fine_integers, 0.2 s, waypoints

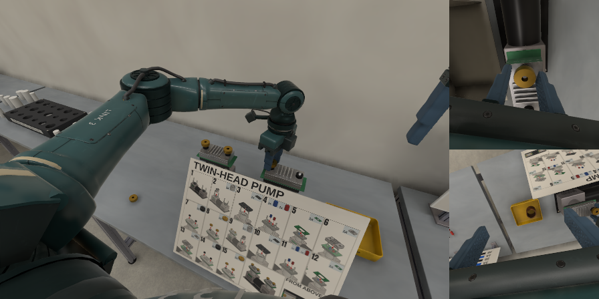R 393 -136 477, 0 0 -100, 0 100 0, 110. L 541 116 213, 0 0 -100, 96 -26 0, 37. Base. Head 29 40. Camera 104 41 617, 67 37 -64, 48 -88 0
39332,-13627,47709,-8,31414,-22,11000,54088,11606,21301,-24935,-19019,-2,3652,0,0,0,4984,6999

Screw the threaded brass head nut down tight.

39358,-13644,47693,-1,31417,-19,11000,54090,11608,21301,-19594,-24487,20,3652,-1,-13,-2,4979,6997
